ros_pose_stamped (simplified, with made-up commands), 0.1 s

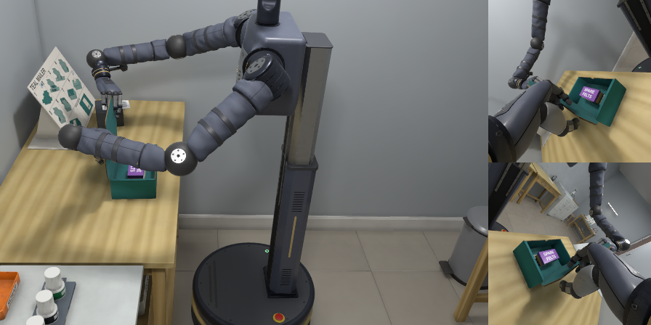R 562 -143 994, 0 36 -93, -56 77 30, 19, tips 15 23 124, 15 70 125, 6 43 74, -10 40 66, -21 39 59. L 550 141 994, 3 -35 -94, 51 81 -29, 19, tips 15 -23 124, 15 -70 125, 6 -44 74, -10 -40 66, -21 -39 60. Base. Camera 287 1528 1880, -11 -83 -54, -99 9 7
right_pose: {position: {x: 0.5623, y: -0.1433, z: 0.9943}, orientation: {x: -0.291, y: 0.939, z: 0.175, w: 0.055}}
right_gripper: {position: 0.0188}
right_thumb: {thumb_x: 0.0149, thumb_y: 0.0231, thumb_z: 0.1244}
right_index: {index_x: 0.0155, index_y: 0.0702, index_z: 0.1251}
right_middle: {middle_x: 0.0061, middle_y: 0.0435, middle_z: 0.0742}
right_ring: {ring_x: -0.0098, ring_y: 0.0399, ring_z: 0.0657}
right_little: {little_x: -0.0210, little_y: 0.0388, little_z: 0.0591}
left_pose: {position: {x: 0.5500, y: 0.1412, z: 0.9944}, orientation: {x: 0.258, y: 0.949, z: -0.170, w: 0.060}}
left_gripper: {position: 0.0190}
left_thumb: {thumb_x: 0.0147, thumb_y: -0.0229, thumb_z: 0.1241}
left_index: {index_x: 0.0152, index_y: -0.0703, index_z: 0.1255}
left_middle: {middle_x: 0.0062, middle_y: -0.0435, middle_z: 0.0743}
left_ring: {ring_x: -0.0097, ring_y: -0.0401, ring_z: 0.0661}
left_little: {little_x: -0.0214, little_y: -0.0392, little_z: 0.0596}
base: {forward: 0.0000, left: 0.0000, turn_left: 0.000}

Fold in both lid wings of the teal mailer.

right_pose: {position: {x: 0.5588, y: -0.1436, z: 0.9941}, orientation: {x: -0.211, y: 0.961, z: 0.169, w: 0.065}}
right_gripper: {position: 0.0190}
right_thumb: {thumb_x: 0.0149, thumb_y: 0.0233, thumb_z: 0.1244}
right_index: {index_x: 0.0154, index_y: 0.0703, index_z: 0.1250}
right_middle: {middle_x: 0.0062, middle_y: 0.0435, middle_z: 0.0750}
right_ring: {ring_x: -0.0099, ring_y: 0.0400, ring_z: 0.0655}
right_little: {little_x: -0.0207, little_y: 0.0388, little_z: 0.0591}
left_pose: {position: {x: 0.5480, y: 0.1407, z: 0.9952}, orientation: {x: 0.182, y: 0.967, z: -0.164, w: 0.073}}
left_gripper: {position: 0.0191}
left_thumb: {thumb_x: 0.0146, thumb_y: -0.0227, thumb_z: 0.1246}
left_index: {index_x: 0.0150, index_y: -0.0706, index_z: 0.1255}
left_middle: {middle_x: 0.0061, middle_y: -0.0435, middle_z: 0.0744}
left_ring: {ring_x: -0.0098, ring_y: -0.0401, ring_z: 0.0662}
left_little: {little_x: -0.0212, little_y: -0.0393, little_z: 0.0597}
